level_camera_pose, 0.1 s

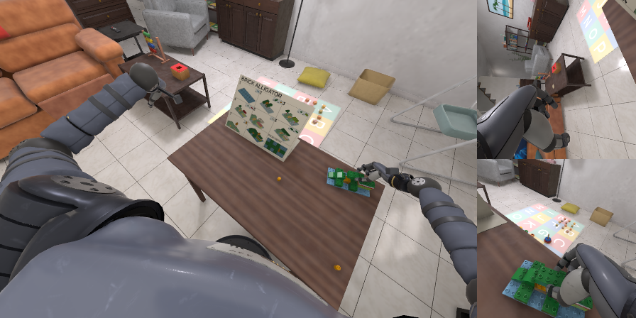R 547 654 329, -39 91 15, 35 -1 94, 14, tips 15 26 124, 15 66 125, 6 45 63, -10 43 56, -22 42 51. L -350 429 567, -57 82 11, -19 0 -98, 34, tips 15 -13 124, 15 -80 125, 6 -44 74, -10 -40 66, -21 -39 59. Base. Camera 730, 0 84 54, 100 0 0
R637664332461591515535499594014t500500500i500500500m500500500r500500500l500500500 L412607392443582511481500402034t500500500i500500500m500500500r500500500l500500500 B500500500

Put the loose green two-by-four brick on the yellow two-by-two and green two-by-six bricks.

R637664332462591515535499594000t504531489i505471488 Ll499500500
